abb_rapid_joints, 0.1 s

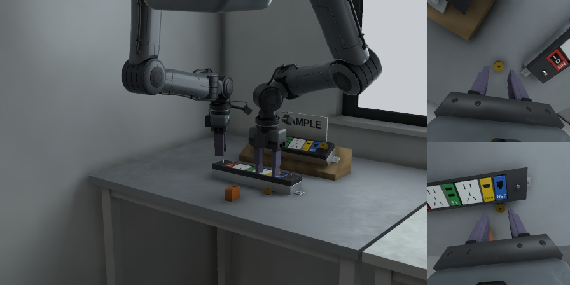R joints 29 10 -81 86 -72 -59 -41, 244 21 69, 2 1 -100, 17 -99 0, 42. L joints -14 -3 9 97 2 -82 115, 334 299 56, 0 0 -100, -80 -60 0, 42. Torso joints 588. Base. Camera -1069 -1120 611, 67 69 -26, 72 -70 -1
T_ROB_R: MoveAbsJ [28.9,10.5,-80.7,85.5,-72.2,-59.1,-40.6], vmax, fine, tool0;
T_ROB_R: g_MoveTo 42.0;
T_ROB_L: MoveAbsJ [-14.3,-2.7,9.4,96.7,2.3,-81.9,114.7], vmax, fine, tool0;
T_ROB_L: g_MoveTo 41.6;
Set_torso [588.0];
Set_base [0.0,0.0,0.0];

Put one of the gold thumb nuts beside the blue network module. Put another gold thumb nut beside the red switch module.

T_ROB_R: MoveAbsJ [28.2,10.3,-80.5,83.3,-70.7,-58.4,-40.2], vmax, fine, tool0;
Set_base [-0.1,0.1,0.0];
